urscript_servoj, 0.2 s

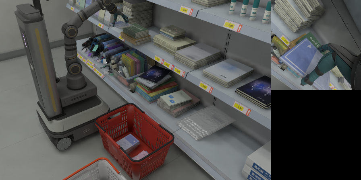R joints 13 -5 10 72 -1 74 -3, 455 -9 761, 3 -6 -100, 100 -1 3, 81, tips 13 -17 100, 18 96 101, 4 96 102. Torso joints 8. Base. Camera -483 -1525 1378, 48 68 -56, 82 -58 0
servoj([0.2270, -0.0910, 0.1720, 1.2566, -0.0117, 1.2948, -0.0569])
rq_move(0)
set_thumb([0.013, -0.017, 0.100])
set_index([0.018, 0.096, 0.101])
set_middle([0.004, 0.096, 0.102])
set_torso([0.008])
set_base([0.000, 0.000, 0.0000])

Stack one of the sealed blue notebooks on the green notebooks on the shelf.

set_thumb([0.013, 0.004, 0.105])
set_index([0.017, 0.079, 0.106])
set_middle([0.004, 0.085, 0.104])
set_base([-0.001, 0.000, 0.0000])
